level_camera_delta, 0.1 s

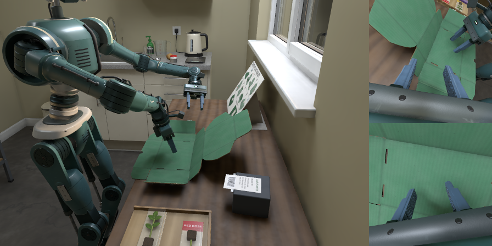R -63 577 1039, 28 95 12, 29 4 -96, 57. L 43 478 1244, -2 56 -83, -99 -13 -7, 52. Base. Camera 618, -1 41 91, 100 2 0

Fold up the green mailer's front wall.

R508497500502483498500 L474504503512503487500 B500500500
